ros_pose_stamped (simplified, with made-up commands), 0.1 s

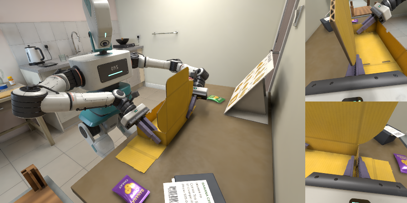R 543 -129 27, 81 8 -58, 10 -100 0, 16. L 560 82 34, 7 -80 -59, -100 -9 0, 3. Camera 849 -502 451, -59 67 -45, 78 63 -7
right_pose: {position: {x: 0.5435, y: -0.1288, z: 0.0267}, orientation: {x: -0.888, y: -0.044, z: -0.458, w: 0.022}}
right_gripper: {position: 0.0158}
left_pose: {position: {x: 0.5598, y: 0.0824, z: 0.0340}, orientation: {x: 0.658, y: -0.602, z: 0.332, w: 0.305}}
left_gripper: {position: 0.0025}

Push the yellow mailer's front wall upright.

right_pose: {position: {x: 0.5441, y: -0.1285, z: 0.0261}, orientation: {x: -0.887, y: -0.042, z: -0.458, w: 0.021}}
left_pose: {position: {x: 0.5584, y: 0.0816, z: 0.0310}, orientation: {x: 0.657, y: -0.603, z: 0.331, w: 0.307}}
left_gripper: {position: 0.0000}
